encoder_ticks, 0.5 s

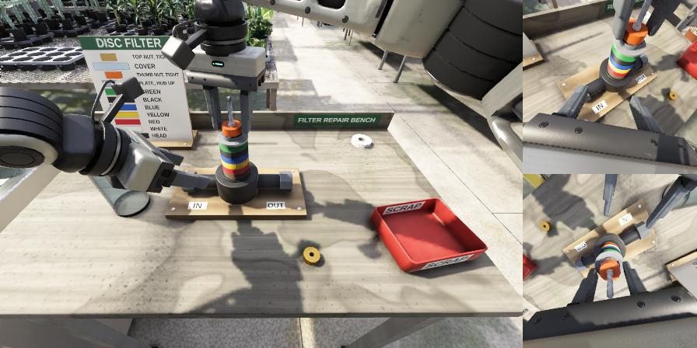R joints 107 0 -89 64 105 -98 -97, 468 53 189, 0 0 -100, 29 96 0, 45. L joints 101 68 -100 136 72 -47 32, 409 131 129, 50 -49 -71, -70 -71 0, 75. Torso joints 363. Base. Head 0 43. Camera 123 0 390, 73 0 -69, 0 -100 0
3263,2043,1037,2781,3242,936,944,45,3202,2827,914,3599,2865,1508,2407,75,363,0,0,2048,2048,2542

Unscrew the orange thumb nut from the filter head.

3293,2041,981,2780,3293,970,1652,45,3200,2828,912,3600,2861,1509,2408,75,364,0,0,2048,2048,2542
